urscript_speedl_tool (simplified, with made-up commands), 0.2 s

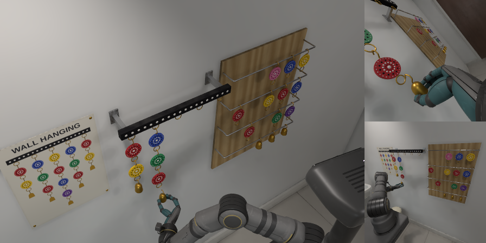R -64 1205 823, -55 0 83, 83 0 55, 24, tips 13 20 105, 18 56 105, 3 57 105. Base. Camera 2167, 0 69 72, 100 -1 0

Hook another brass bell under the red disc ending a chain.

speedl(in_tool([0.000, 0.000, 0.000, 0.00, 0.00, 0.00]), a=5)
rq_move(224)
set_thumb([0.000, 0.000, 0.000])
set_index([0.000, 0.000, 0.000])
set_middle([0.000, 0.000, 0.000])
set_base([0.000, 0.000, 0.00])
